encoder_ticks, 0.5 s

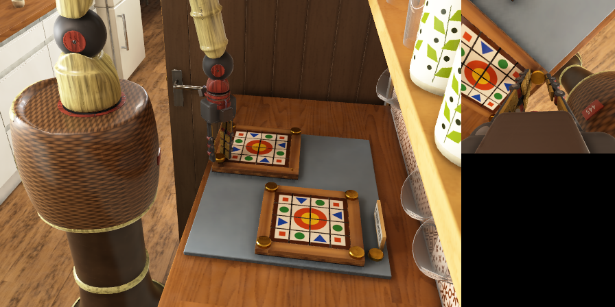R joints 0 4 53 112 0 11 55, 379 2 73, 0 0 -100, -82 -57 0, 34. Torso joints 417. Base. Camera 385 -1160 843, 2 83 -55, 100 -2 0
2047,2089,2651,3324,2052,2174,2670,34,417,0,0,2048

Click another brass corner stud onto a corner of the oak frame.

2050,2101,2658,3316,2052,2164,2667,24,417,0,0,2048
